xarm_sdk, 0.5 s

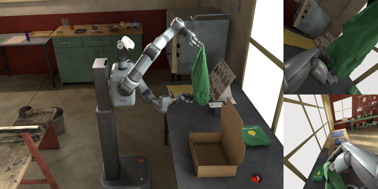R 591 -45 626, 74 -11 -66, -16 -99 -1, 0, tips 15 37 124, 24 49 124, 6 50 125, -13 48 121. L 551 -76 209, 93 -27 -25, -28 -96 0, 44, tips 17 -18 124, 26 -77 125, 6 -79 125, -15 -79 121. Base. Camera 190 -1769 1210, -1 88 -48, 100 -2 -4
right.set_servo_cartesian([591.3, -44.5, 626.0, -178.8, -48.6, -10.0])
right.set_gripper_position(0)
right.move_thumb(15.2, 37.2, 124.5)
right.move_index(23.6, 48.7, 124.4)
right.move_middle(5.6, 49.8, 125.4)
right.move_ring(-12.6, 47.6, 121.3)
left.set_servo_cartesian([551.1, -76.4, 208.8, 179.6, -75.6, -15.6])
left.set_gripper_position(387)
left.move_thumb(17.0, -17.5, 123.6)
left.move_index(26.3, -76.8, 124.5)
left.move_middle(5.6, -78.7, 124.6)
left.move_ring(-15.5, -79.3, 120.8)
base.move(0.0, 0.0, 0.0)

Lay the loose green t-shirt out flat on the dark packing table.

right.set_servo_cartesian([591.2, -44.5, 626.2, -178.8, -48.6, -10.0])
right.set_gripper_position(1)
right.move_thumb(21.2, 74.3, 105.6)
right.move_index(21.6, 28.1, 114.5)
right.move_middle(5.6, 37.5, 119.0)
right.move_ring(-12.2, 48.3, 121.2)
left.set_servo_cartesian([585.1, -92.3, 186.3, 179.1, -75.5, -15.3])
left.set_gripper_position(412)
left.move_thumb(17.0, -15.4, 123.5)
left.move_index(26.3, -78.5, 124.8)
left.move_middle(5.6, -78.7, 124.8)
left.move_ring(-15.5, -78.7, 120.8)
